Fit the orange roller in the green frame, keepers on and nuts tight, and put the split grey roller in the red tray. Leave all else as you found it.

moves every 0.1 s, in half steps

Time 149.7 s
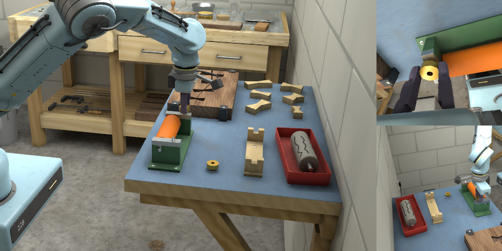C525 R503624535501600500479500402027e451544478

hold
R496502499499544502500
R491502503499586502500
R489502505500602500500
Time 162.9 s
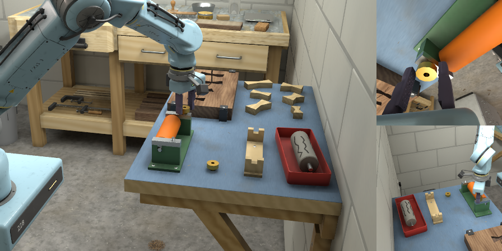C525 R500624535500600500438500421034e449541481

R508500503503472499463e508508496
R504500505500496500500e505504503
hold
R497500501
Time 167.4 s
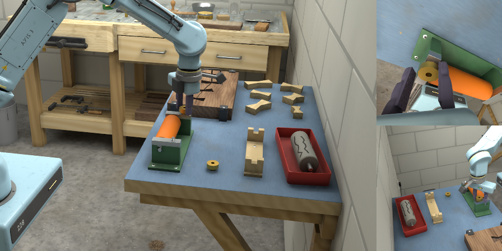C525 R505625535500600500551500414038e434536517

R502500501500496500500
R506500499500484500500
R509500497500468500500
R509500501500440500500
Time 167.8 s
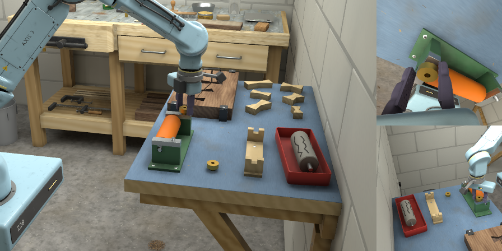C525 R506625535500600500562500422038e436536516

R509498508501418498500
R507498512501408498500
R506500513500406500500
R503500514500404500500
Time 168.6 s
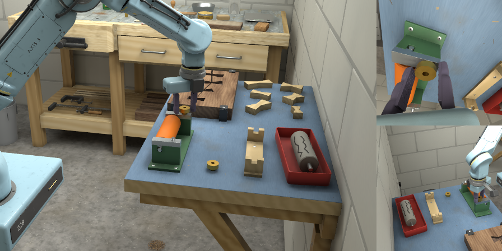C525 R507625540500600500590500544038e441538507

R491500499500482500462
hold
R500500500500500500500
hold
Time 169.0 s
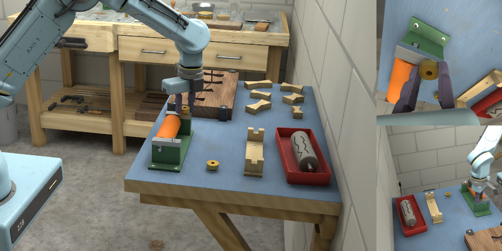C525 R506624540500600500585500552027e441537507

hold
hold
R501500498500528500500
R503500495500550500500
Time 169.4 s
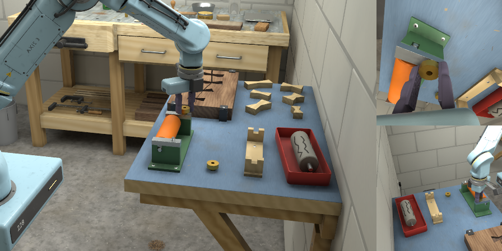C525 R506624540500600500589500546027e440537507

R502500497500540500500
hold
hold
R502500501500506500511
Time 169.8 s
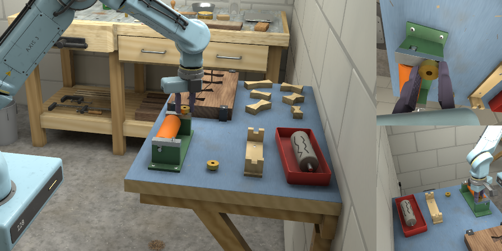C525 R506624539500600500595500532027e440537508

hold
hold
hold
hold
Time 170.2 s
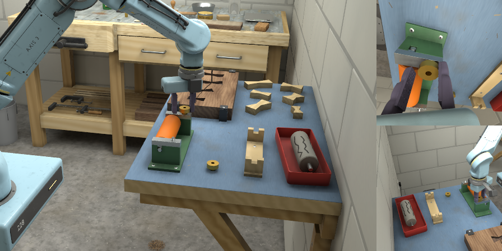C525 R506624539500600500596500530038e440537508

hold
R504492501
R506482502
R506470502
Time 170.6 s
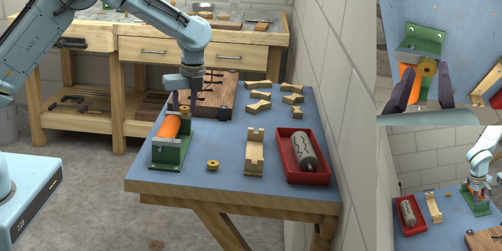C525 R507622540500600500596500529038e440537508

R503464499500494500500
R503476485500472500500
R505492470500446500500
R508502455500422500500
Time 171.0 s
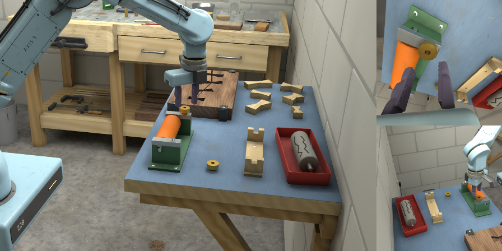C525 R508618535500600500583500556038e439535505

R510504449501408498500
R511504447501404498500
R510504449498402499500
R511504447498402499500
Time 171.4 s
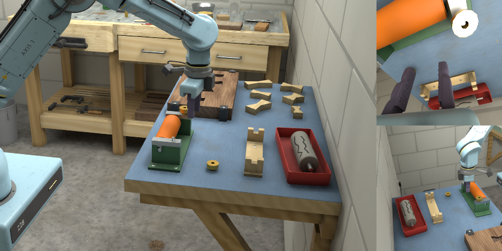C525 R510618525500600500533500594038e441535495

R509504446500402500500
R509508446501402498500e510506444
R510514449501402498500
R509518446500400500500
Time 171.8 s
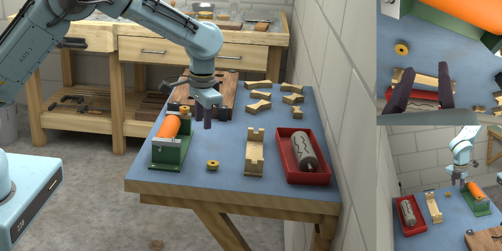C525 R512621512500600500451500587038e443536484

R511522447500400500500
R509528446501402498500
R510530444501402498500
R509528446499402497500e514524442
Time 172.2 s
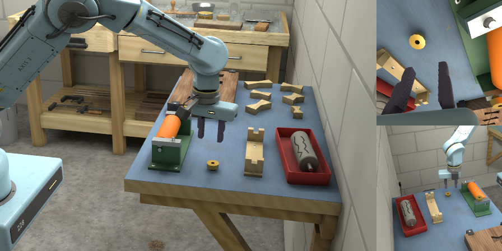C525 R514627500500600500405500530038e446540473

R510528452499410497500e513526439
R509528458500422500500
R504522472500444500500
R503516485500470500500
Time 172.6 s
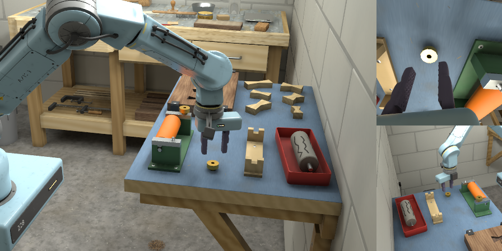C525 R516632492500600500402500479038e449545462

R502508494500490500500
hold
hold
hold
R499512502
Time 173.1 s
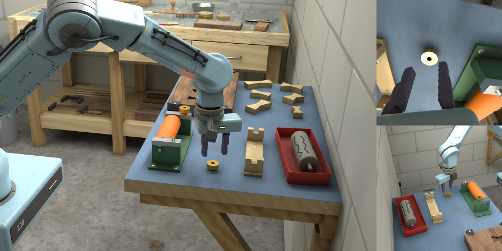C525 R516633492500600500403500477038e449546461

R499526502
R499536502
R500538500
R500530500
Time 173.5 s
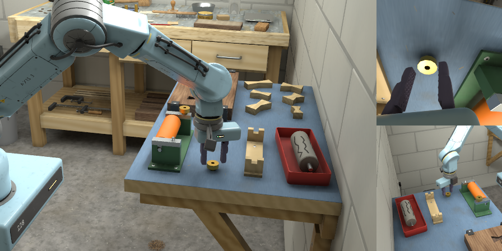C525 R516640492500600500403500477038e452548461

R500516500501500498494
R502506501
R506502502500500500500
R506500502
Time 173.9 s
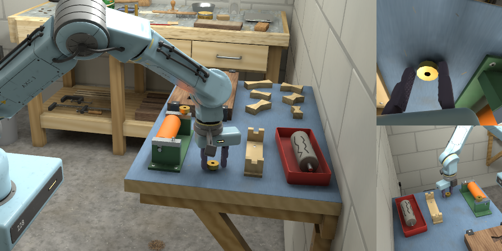C525 R516642492500600500403500477038e453550461

R503500499
hold
R500500500500500500468
hold
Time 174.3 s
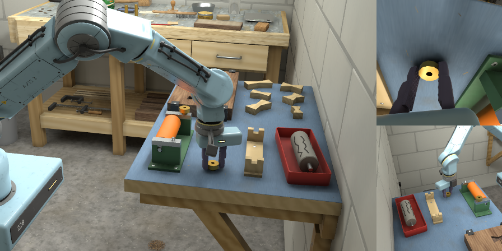C525 R517642492500600500403500477030e453550461

R500500500
hold
hold
hold
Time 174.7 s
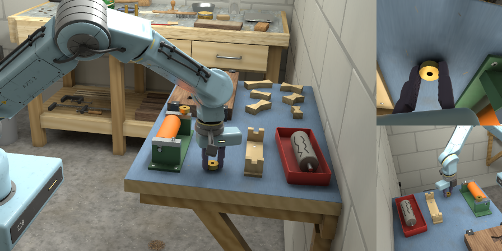C525 R517642492500600500403500477027e453550461

R500486500
R497466501
R486440503
R473420504
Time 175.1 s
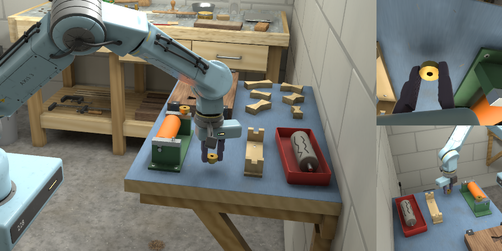C525 R516637492500600500403500477027e450546462

R458416506
R445426507
R430444512
R420462512
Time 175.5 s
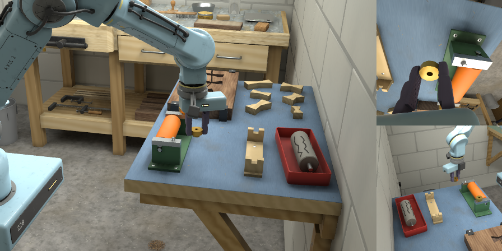C525 R506620494501600500403501477027e436534464

R431480510e446464503
R455492506
R480502501
R492506502
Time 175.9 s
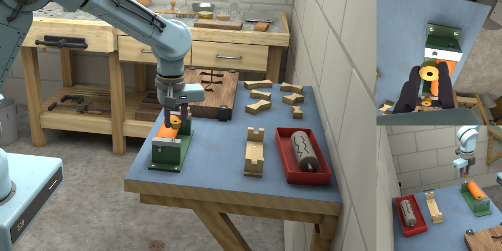C525 R493616496500600500403500477027e427528464

hold
hold
hold
R499508497
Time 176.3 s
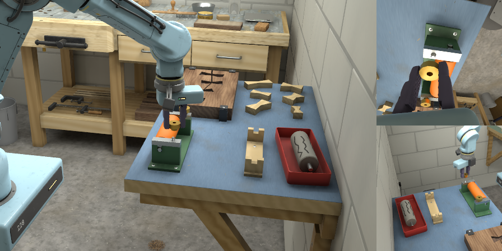C525 R493617496500600500403500477027e428528464

R497518498
R497520498
R498518499
R500516500498504499500
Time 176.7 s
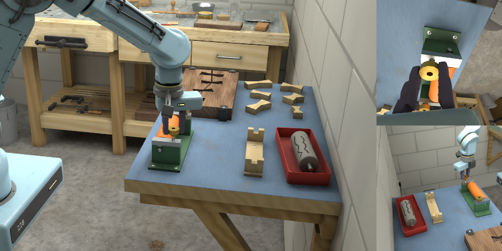C525 R492621495500600500403500477027e429529464

R501512503498510499500
R499508504500524500500
R499510504502542501500
R500506507500572500500
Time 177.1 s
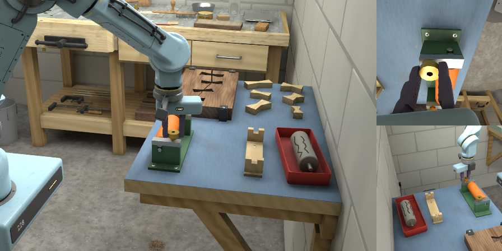C525 R492623496500600500400500491027e430529465

R502504508499596502500
R505504511499608502500
R506504509499610502500
R509504508499608502500
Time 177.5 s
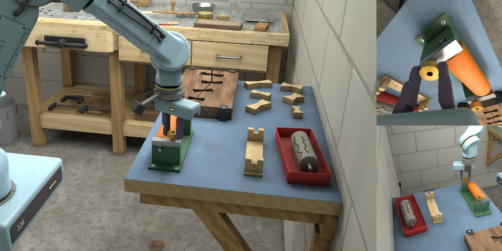C525 R493623498501600500419500558027e429527473

R510504507499608502500e507500526
R512504503499610502500e506502523
R513504502501610503500
R513504499501610503500
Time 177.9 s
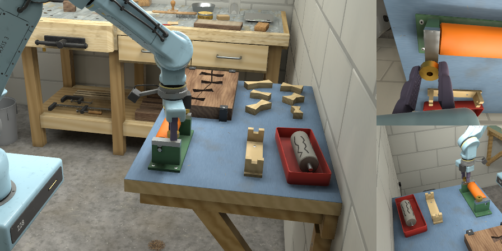C525 R495623500501600500497500600027e430527479

R514504497501608503500
R513504494502608501500
R512504493502610501500
R509504489502610501500
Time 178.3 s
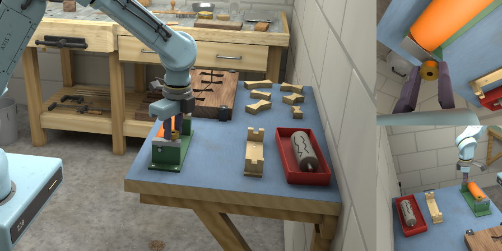C525 R498623499501600499563500577027e430527485

R508504488502610501500
R506504487502610501500
R503504488502610501500
R502504487502610501500
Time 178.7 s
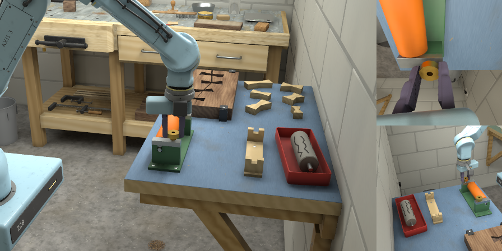C525 R499623497500600499600499495027e430527490

R499504487502608501500e498500513
R496504488502608501500e498500513
R495506489502610501500e497498519
R491506492502610501500e495498523
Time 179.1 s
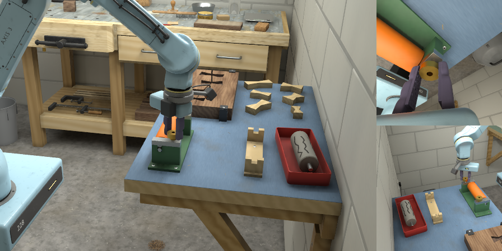C525 R498623494500600500565499424027e429527494

R492506495502602501500e496500521
R495506497502562501500
R498504499500524500500
hold
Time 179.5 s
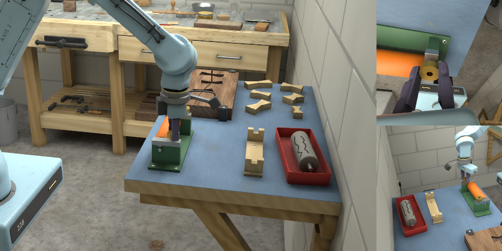C525 R496623493501600500522499402027e428527497

hold
R503506499502500501511
hold
hold
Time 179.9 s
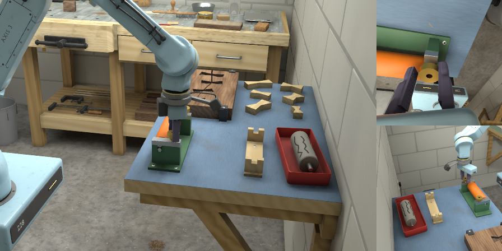C525 R497624493500600500521500402038e429527497

hold
R500498500498498499500
R502498497498484499500
R504498493500464500500
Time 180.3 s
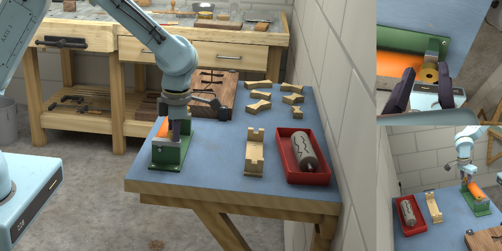C525 R497624493501600499526499403038e429527497

R508498498500434500500
R513500506500406500500
R512500510500392500500
R511500512500392500500
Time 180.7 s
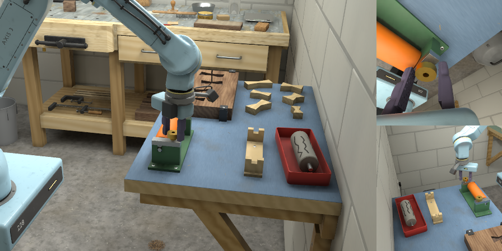C525 R499624494500600500579500438038e431528492

R506500516500392500500
R503500517500390500500
R499500516500392500500
R496500517501392498500
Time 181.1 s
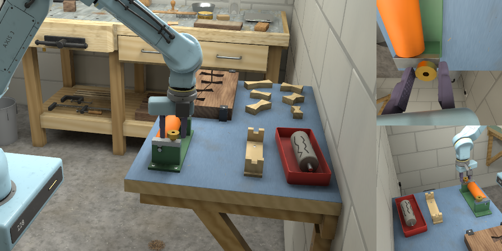C525 R500623497500600500599500516038e432528488

R495500516501394498500e500500474
R491500513500390500500e500500471
R488500511500394500500
R485500509500394500500
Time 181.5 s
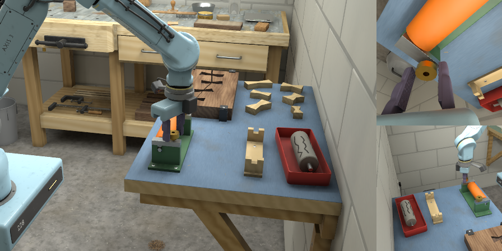C525 R498624500500600500556500583038e432528483

R482500505498392499500
R484500502498392499500
R484500499500392500500
R484500495500392500500
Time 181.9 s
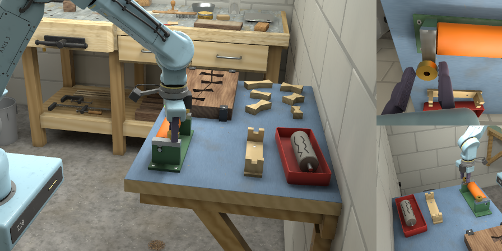C525 R495623501500600499488501599038e430527478

R484500492500390500500
R485500490500390500500e495502463
R490500486500390500500
R494500484501390498500
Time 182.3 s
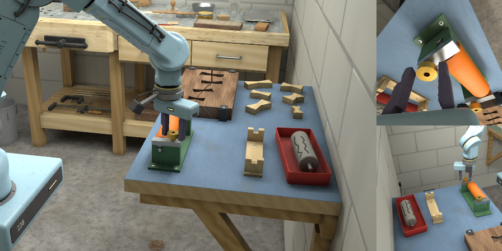C525 R492623499500600499413500550038e429528471

R495500485500394500500
R498500484500398500500
R504500483500396500500
R504500483500396500500
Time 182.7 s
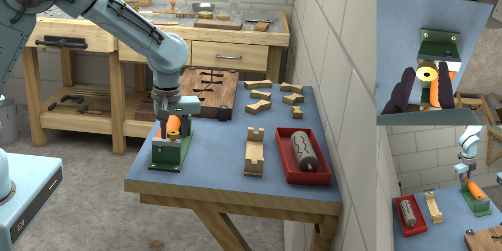C525 R491624496500600500402500482038e429530464

R507500486500396500500
R510500488500400500494e514522457
R511500495500430500500e514518468
R509500501502470501465e509510489
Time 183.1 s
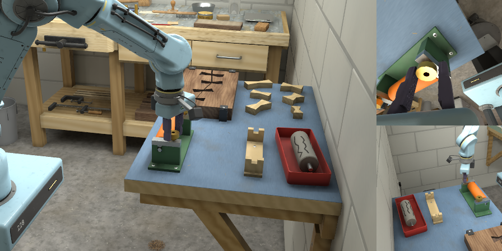C525 R493623493500600499444500417032e432533456

R504500505
hold
R498500499
hold
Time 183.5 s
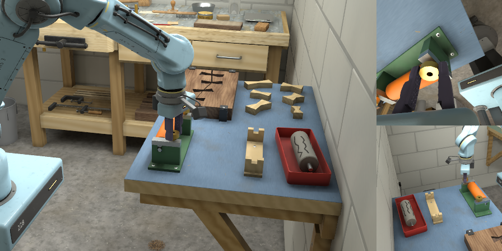C525 R494623494500600500446500416027e433534456

hold
R495500504500546500500
R491500506500590500500
R492500509500606500500
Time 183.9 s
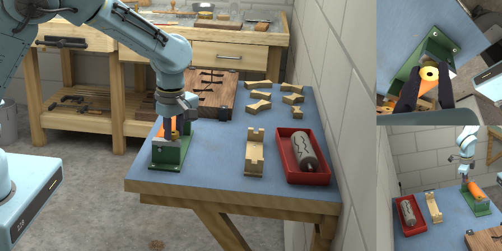C525 R493623494500600500422500438027e431532459

R495502511500606500500
R497502512499608502500
R501502513500608500500
R503502514500606500500e499494531
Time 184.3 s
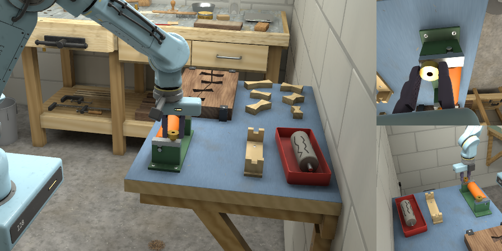C525 R492623497501600500401501514027e429529468

R507502512500604500500
R510502511502606501500
R511502509502610501500
R513502506502610501500
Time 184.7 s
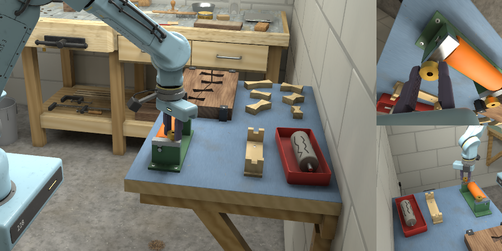C525 R493623499501600500434501575027e429527474

R516502505502612501500
R516502501502610501500
R516502498502612501500
R515502495502614501500
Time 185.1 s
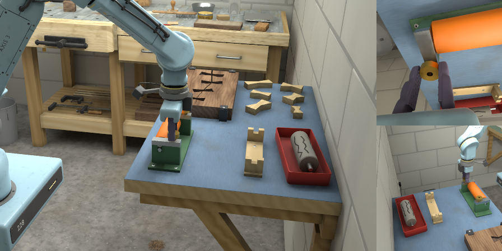C525 R496623500500600499512501599027e430527481

R514502493502612501500
R512502489502610501500e506502513
R510502488502612501500
R507502486502610501500
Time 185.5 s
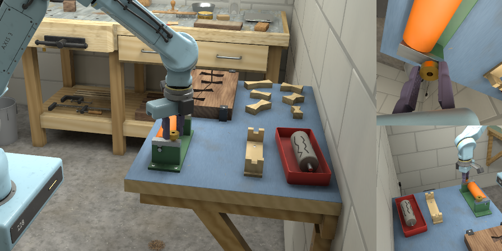C525 R498623498500600500588500547027e431528486

R505502484500610500500
R501502484500612500500
R498502484502612501500
R495502485502614501500
